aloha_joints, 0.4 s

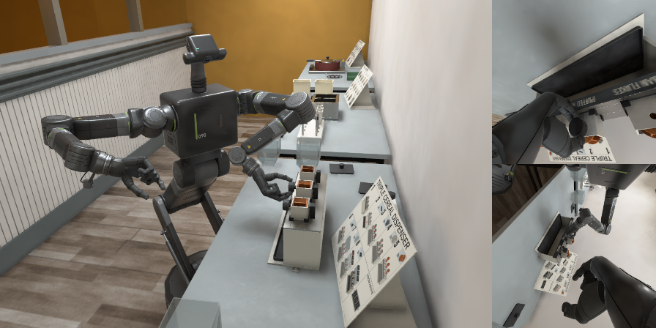R joints 46 99 -42 100 159 -59 -146, 439 -400 342, 82 28 -51, -32 95 2, 29, tips 15 17 124, 15 78 126, 6 44 74, -10 40 65, -22 39 59. L joints 101 7 -120 117 47 -104 -14, 450 105 193, 75 66 1, -23 25 94, 32, tips 15 -22 124, 24 -68 126, 6 -69 126, -10 -43 56, -22 -42 51. Torso joints 260. Base. Camera 1384 -723 831, -76 52 -40, 58 81 -4
[1.761, 0.126, -2.103, 2.034, 0.812, -1.819, -0.249, 0.33, 0.015, -0.022, 0.124, 0.024, -0.068, 0.126, 0.006, -0.069, 0.126, -0.010, -0.043, 0.056, -0.022, -0.042, 0.051, 0.807, 1.725, -0.737, 1.738, 2.783, -1.031, -2.545, 0.30, 0.015, 0.017, 0.124, 0.015, 0.078, 0.126, 0.006, 0.044, 0.074, -0.010, 0.040, 0.065, -0.022, 0.039, 0.059, 0.260, 0.000, 0.000, 0.000]

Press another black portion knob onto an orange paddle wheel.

[1.759, 0.123, -2.102, 2.036, 0.812, -1.821, -0.246, 0.46, 0.014, -0.015, 0.124, 0.023, -0.078, 0.126, 0.006, -0.077, 0.125, -0.010, -0.042, 0.058, -0.022, -0.041, 0.053, 0.807, 1.723, -0.734, 1.740, 2.779, -1.030, -2.540, 0.30, 0.015, 0.016, 0.124, 0.015, 0.078, 0.126, 0.006, 0.043, 0.074, -0.010, 0.040, 0.066, -0.021, 0.039, 0.059, 0.260, 0.000, 0.000, 0.000]
